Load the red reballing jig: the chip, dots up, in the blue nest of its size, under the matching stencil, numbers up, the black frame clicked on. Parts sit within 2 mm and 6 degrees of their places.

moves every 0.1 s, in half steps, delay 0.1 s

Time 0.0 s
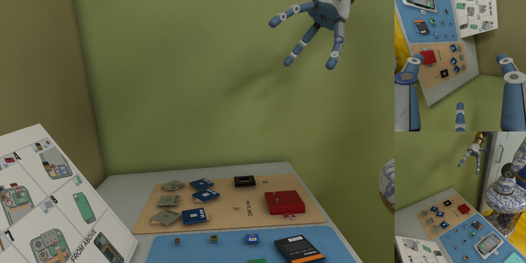C512 R559494411429568483442456569142t500418647i571541647m429541647e634426350

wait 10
R496502498505502496500t500506500i495497500m505497500
R489506496506504492500t500512500i490494500m510494500
R475514492508506488500i490494500m510494500
R463522490510508484500t500509499i491495499m509495499
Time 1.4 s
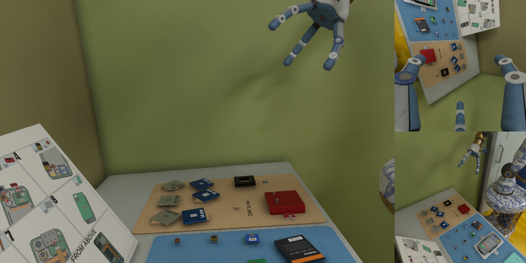C512 R557495411431572487441457568131t500427647i564537647m436537647e634426349

R450530484510510481500t500506500i491495500m509495500
R443536482509510482500t500506500i490495500m510495500
R438542482507510484500t500506500i490494500m510494500
R438546482506510482500t500507500i490494500m510494500
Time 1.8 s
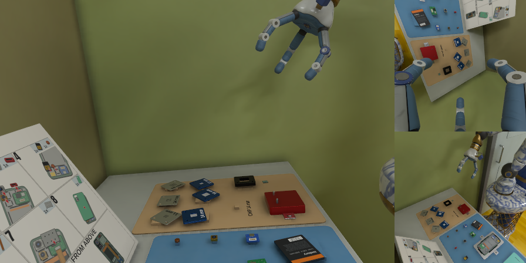C512 R547502408441580496441460570109t500435647i553531647m447531647e631426351

R438546482504510483500t500507500i490494500m510494500
R438546482503508485500t500508500i490494500m510494500
R438548482504508486500t500508500i490494496m510494496
R439550483504508486500t500509500i490494492m510494492
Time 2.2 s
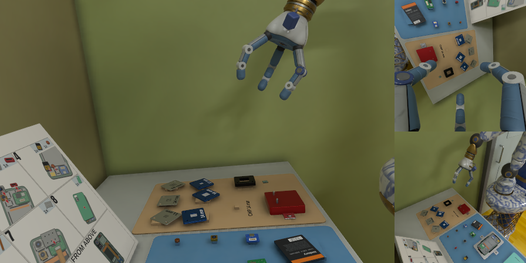C512 R534512405451587502440465572085t500444647i541524647m459524647e623424361

R441552482503508487500t500509500i496498497m504498497
R441552482499508490500t500509499i496498495m504498495
R442552483499508490500t500511493
R442554483501506492500t500506498i495497498m505497498
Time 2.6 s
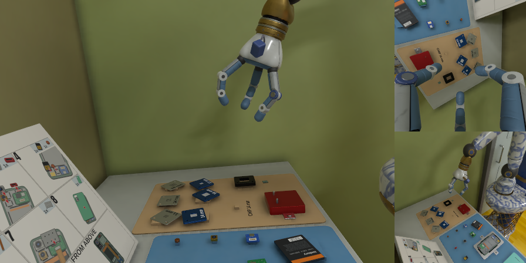C512 R522523401459591506442469575065t500455646i533519641m467519641e613425379

R443556485499506493500t500512499i486492493m514492493
R445560484499506493500t500502497i500500499m500500499
R449562486500506494500t500506497i496498499m504498499
R450562487500504494500t500511494i490494496m510494496
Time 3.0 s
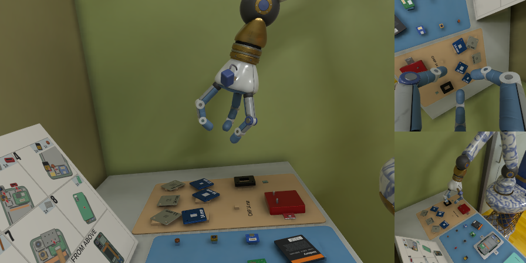C512 R511533398465593507443473577045t500465643i524514636m476514636e601429389

R454562489497504490500t500499497i505503501m495503501
R457564489496502483500
R461564491494500477500t500492500e419562534
R465564493493500472500e420570533
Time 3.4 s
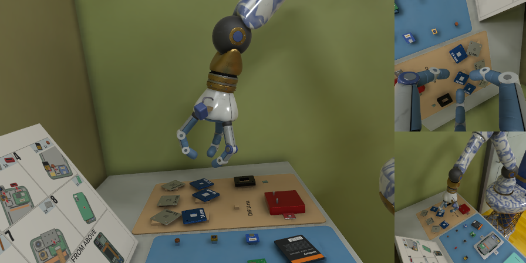C512 R500548395475597505442480579051t500465638i529517638m471517638e580442396

R469564494494500471500t500499500e422574526
R474562493495500473500
R482556494496500480500
R489550499498500486500
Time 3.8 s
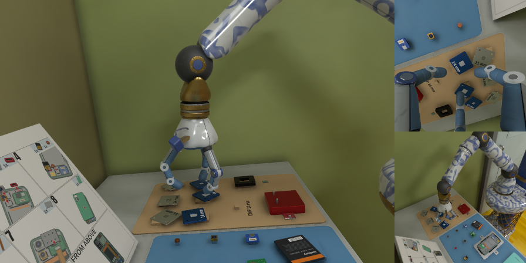C512 R495561394495600501440496580057t500464638i532518638m468518638e565457400

R494538500499500493500
R497526500
R500512500500500500500
hold
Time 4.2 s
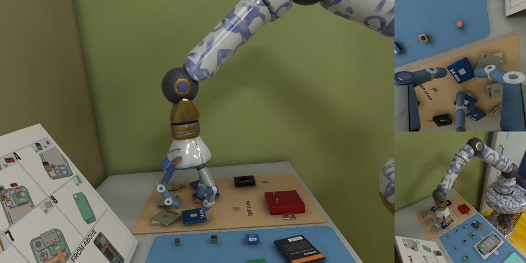C512 R494568393500600500440500580057t500464638i532519638m468519638e562461400

hold
hold
R500508500
R500516500
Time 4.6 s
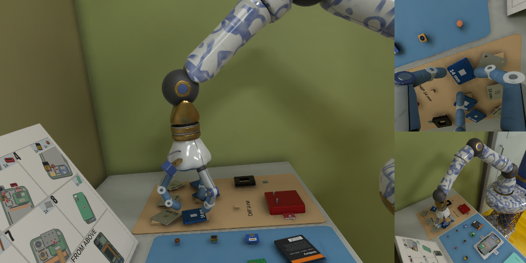C512 R494569393500600500440500580057t500464638i532519638m468519638e561461400

R500520500
R500518500501500502500
R500512500
R500508500
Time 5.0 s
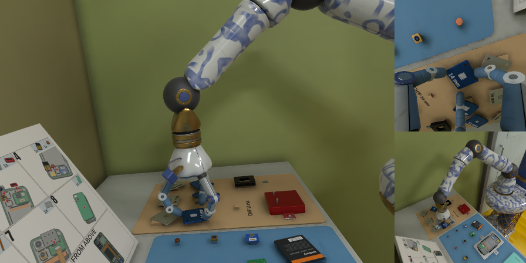C512 R494573393500600501440499580057t500464638i532519638m468519638e560463400

R500506500
R500506500
R500506500
R500506500
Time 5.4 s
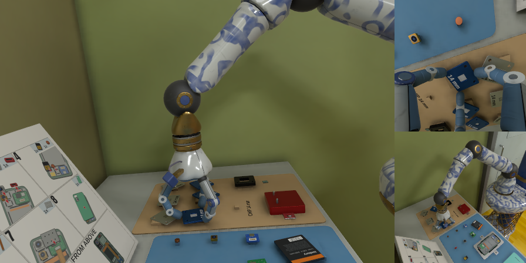C512 R494574393500600501440499580057t500464638i532519638m468519638e560464400

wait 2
Rt500500501
Rm500499501
hold
R501504502
R503504500m501499500
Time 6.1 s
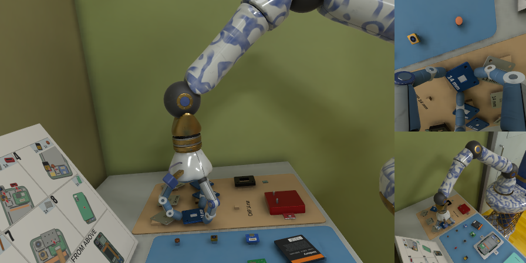C512 R494575393500600501440499580059t500462639i532519638m467519639e559464400

hold
hold
R500502500t500503499i498499500m502498500
Rt500505498i494497499m506496499
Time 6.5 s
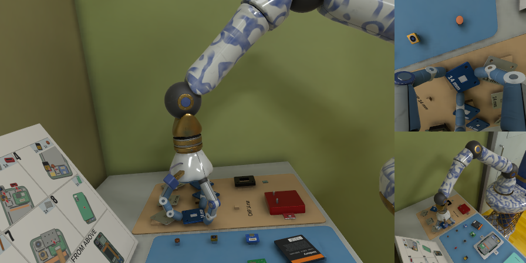C512 R494575393499600501440499580060t500462639i532519638m467519639e559464400

Rt500508497i491495497m509494497
hold
hold
Rt500505499i496497500m505496499
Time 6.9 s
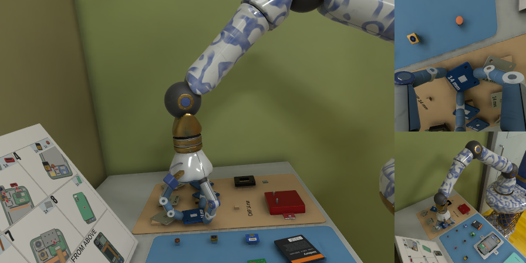C512 R494575393499600501440499580055t500464638i529517637m469518638e559464400

Ri497498500
hold
hold
R504492502498502501500i497498499m504497499
R511476501501502504500
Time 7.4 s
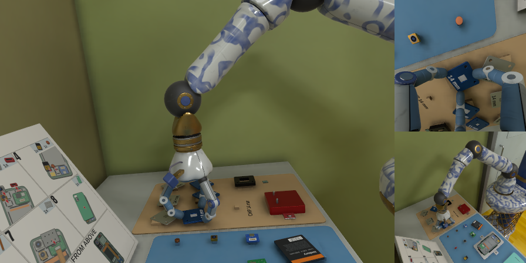C512 R494574393499600500440499580052t500466638i529517637m470518638e560463400

R528458502503504516500t500503498i495497498m505497498
R551444504505506527500t500504497i494497497m506496497
R577448508508508535500t500505497i493496497m507496497
R596458508508508535500t500506497i493496496m508495496
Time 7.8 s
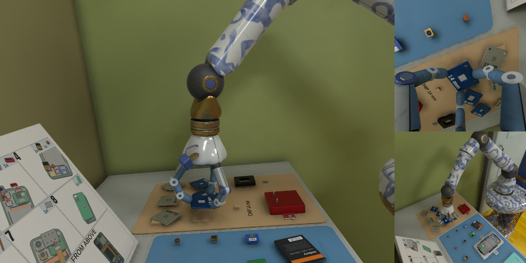C512 R503564395482598505444486582052t500465637i529517637m470517638e573447396

R609472508505510525500t500507497i492496496m509495496
R616482510501512510500i491495496m510495496
R613494510497510490500e564468501
R606504511491510471500
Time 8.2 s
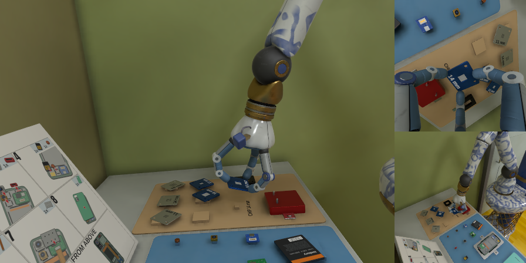C512 R526560396473596508452480586052t500465637i529517637m470518638e590433389

R593518511489510462500
R579526507486508462500
R554530502488506471500
R530528501492504481500
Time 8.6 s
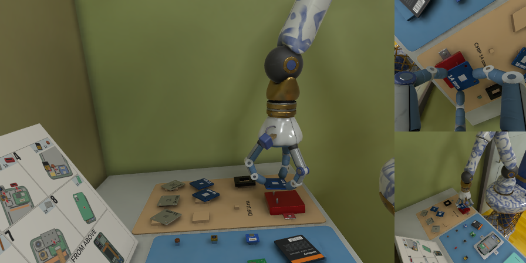C512 R543564398496600501455497589052t500465637i529517637m470518638e592435397

R513520500
R503508500
Rt500508497i490495495m510494495
hold
R500500500502500499500
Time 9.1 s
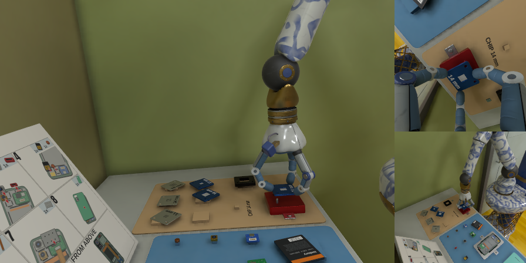C512 R545567398500600500456500590052t500465637i529517637m470517638e590437399

R499504498502502499500
R499508498502502496500
R499510498
R500510500
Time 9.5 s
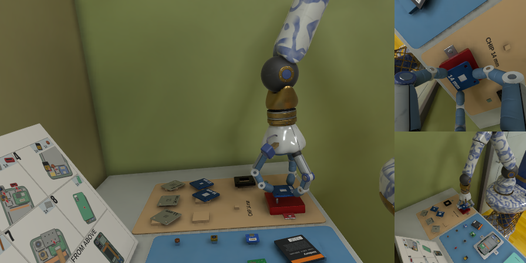C512 R545568398502600501457500590053t500465637i529517636m470517637e588438398

R500508500
R500508500
R500508500
R500508500
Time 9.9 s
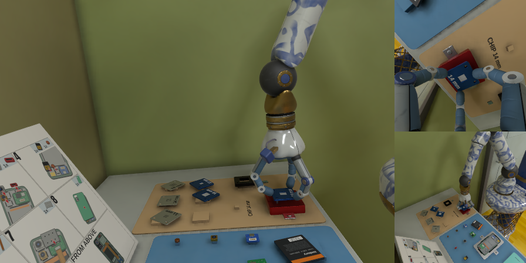C512 R545570398502600501457500590053t500465637i529517636m470517637e587438399

R500508500
R500506500
hold
hold
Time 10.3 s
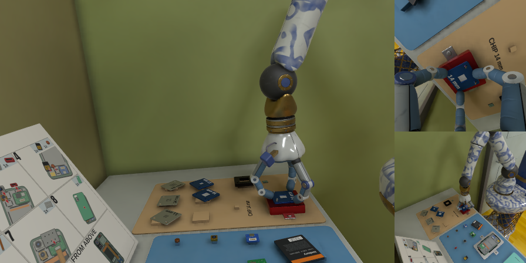C512 R545572398502600501457500590053t500465637i529517636m470517637e585439399

hold
Rt500504499i495497498m505497498
Rt500500501i499500500m501500500
Rt500499501i501501501m499501501
Rt500498502i502501503m498501503
hold
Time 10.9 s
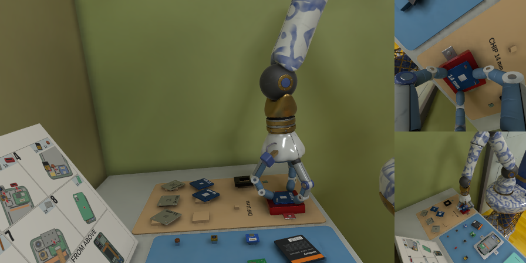C512 R545572398502600501457500590055t500464638i531518638m469518639e586439399

Rt500499501
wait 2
R500490503500504503500
R501476507501506504500t500500498i499500497m501499497
R500468516502514509500i494497493m506497492
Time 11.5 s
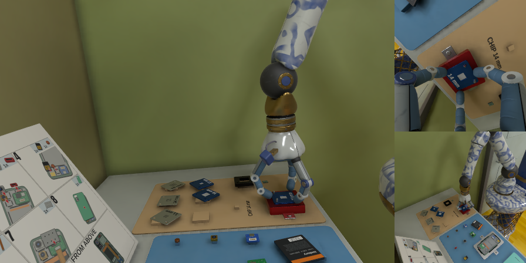C512 R544570398501600501458500591057t500464639i531518639m468518640e586439399

R498466525503524513500i491495494m509495493
R497470539505532519500t500499500i491495496m509495495
R497476547507536520500i492495499m508495499
R496484551507538520500t500500501i495497499m505497499
